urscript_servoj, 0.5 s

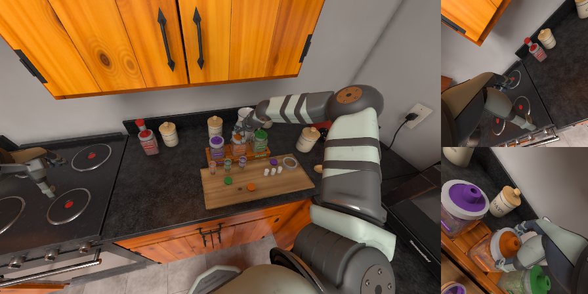R joints 130 44 25 93 31 4 -34, 588 -361 146, 0 0 -100, 99 -17 0, 66, tips 13 2 104, 20 80 105, 5 81 105, -9 36 47. L joints 170 35 31 119 48 -16 -18, 472 230 350, 0 0 -100, -100 0 0, 81, tips 13 10 103, 18 -89 104, 3 -89 105, -11 -90 102. Torso joints 825. Base. Camera 127 -35 668, 62 -29 -73, -43 -90 0
servoj([2.2671, 0.7647, 0.4337, 1.6198, 0.5432, 0.0750, -0.6005]) # right
rq_move(47) # right
set_thumb([0.013, 0.002, 0.104]) # right
set_index([0.020, 0.080, 0.105]) # right
set_middle([0.005, 0.081, 0.105]) # right
set_ring([-0.009, 0.036, 0.047]) # right
servoj([2.9651, 0.6107, 0.5332, 2.0716, 0.8314, -0.2842, -0.3222]) # left
rq_move(0) # left
set_thumb([0.013, 0.010, 0.103]) # left
set_index([0.018, -0.089, 0.104]) # left
set_middle([0.003, -0.089, 0.105]) # left
set_ring([-0.011, -0.090, 0.102]) # left
set_torso([0.825])
set_base([0.000, 0.000, 0.0000])

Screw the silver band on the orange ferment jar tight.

servoj([2.0805, 0.4478, 0.6017, 1.3907, 1.1446, 0.0362, 0.3350]) # right
rq_move(93) # right
set_thumb([0.015, 0.025, 0.103]) # right
set_index([0.019, 0.068, 0.106]) # right
set_middle([0.005, 0.071, 0.105]) # right
set_ring([-0.009, 0.036, 0.048]) # right
servoj([2.9673, 0.6113, 0.5338, 2.0740, 0.8322, -0.2840, -0.3208]) # left
set_base([0.000, 0.000, -0.0003])
